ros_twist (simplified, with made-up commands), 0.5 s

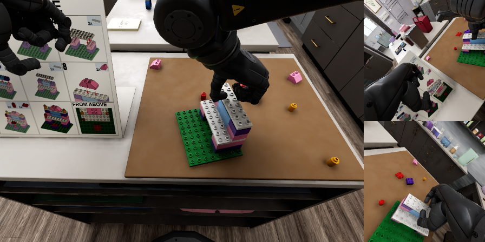R 438 -91 113, 2 0 -100, 26 -97 0, 10, tips 17 29 107, 18 64 108, 6 44 74, -10 40 66, -21 39 60. L 409 223 222, 0 0 -100, -94 34 0, 21, tips 16 -22 107, 17 -72 108, 7 -44 74, -10 -41 66, -21 -39 59. Base. Head 2 42. Camera 169 5 387, 60 2 -80, 3 -100 0

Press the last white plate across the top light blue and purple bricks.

right_twist: {linear: {x: 0.007, y: 0.001, z: -0.006}, angular: {x: 0.00, y: 0.02, z: 0.00}}
right_gripper: {position: 0.000}
right_thumb: {thumb_x: 0.000, thumb_y: 0.012, thumb_z: 0.000}
right_index: {index_x: 0.004, index_y: -0.014, index_z: 0.001}
right_middle: {middle_x: 0.000, middle_y: 0.000, middle_z: 0.000}
right_ring: {ring_x: 0.000, ring_y: 0.000, ring_z: 0.000}
right_little: {little_x: 0.000, little_y: 0.000, little_z: 0.000}
left_twist: {linear: {x: 0.000, y: 0.000, z: 0.000}, angular: {x: 0.00, y: 0.00, z: 0.00}}
left_gripper: {position: 0.021}
left_thumb: {thumb_x: 0.000, thumb_y: 0.000, thumb_z: 0.000}
left_index: {index_x: 0.000, index_y: 0.000, index_z: 0.000}
left_middle: {middle_x: 0.000, middle_y: 0.000, middle_z: 0.000}
left_ring: {ring_x: 0.000, ring_y: 0.000, ring_z: 0.000}
left_little: {little_x: 0.000, little_y: 0.000, little_z: 0.000}
cmd_vel: {linear: {x: 0.000, y: 0.000}, angular: {z: 0.000}}
head: {pan: 0.00, tilt: 0.00}
